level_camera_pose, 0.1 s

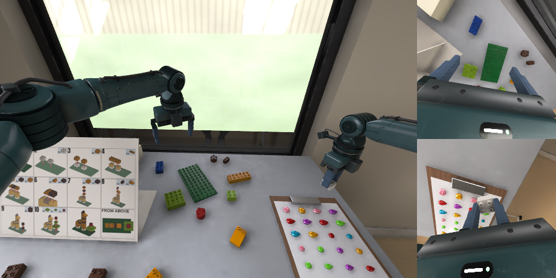R 401 410 406, 1 100 0, 89 -1 46, 30. L -123 306 524, -9 98 19, 89 -1 46, 110. Base. Camera 1255, 0 52 86, 100 0 0
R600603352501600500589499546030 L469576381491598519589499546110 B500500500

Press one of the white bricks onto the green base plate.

R600603352501600500589499546000 B505526500
